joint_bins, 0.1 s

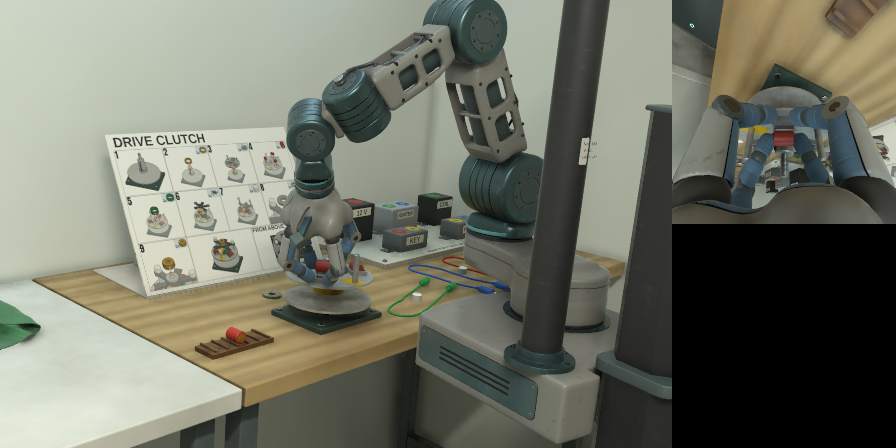R joints 10 -99 19 113 38 62 60, 350 233 923, 28 -31 -91, 95 1 30, 33, tips 0 -24 155, 21 0 154, 0 28 157, -29 0 157. Torso joints 565. Base. Camera -763 976 1315, 80 -55 -23, -55 -83 7

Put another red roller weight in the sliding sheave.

127 129 129 126 128 129 129 29 128 128 128 128 128 128 128 128 128 128 128 128 128 128 128 128
